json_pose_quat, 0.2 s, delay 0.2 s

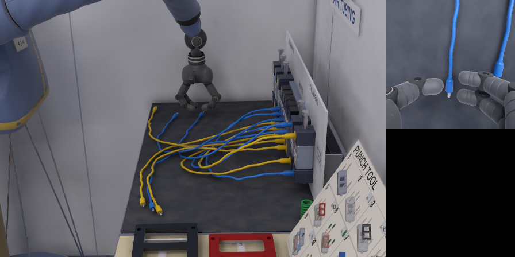R 692 169 36, 2 4 -100, -96 29 -1, 21, tips 0 -22 158, 15 21 160, -15 21 160. Base. Camera 774 -1792 821, -5 91 -40, 100 4 -3
{"arm": {"position": [0.692, 0.169, 0.036], "rotation": [0.018, -0.594, 0.804, 0.008], "gripper": 0.021, "thumb": [0.000, -0.022, 0.158], "index": [0.015, 0.021, 0.160], "middle": [-0.015, 0.021, 0.160]}, "base": [0.000, 0.000, 0.000]}

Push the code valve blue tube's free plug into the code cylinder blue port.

{"arm": {"position": [0.692, 0.169, 0.033], "rotation": [0.018, -0.596, 0.803, 0.009], "middle": [-0.015, 0.022, 0.160]}}
